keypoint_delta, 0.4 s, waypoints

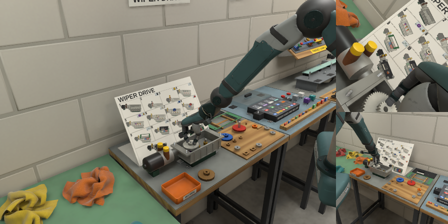R 69 524 863, -1 100 1, -81 -1 58, 7, tips 15 30 124, 16 59 126, 6 45 63. Base. Camera 1472, -2 41 91, 100 4 0

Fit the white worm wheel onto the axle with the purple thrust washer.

R500510500495500503506500495t502515496i502485495m500499501 B500500500
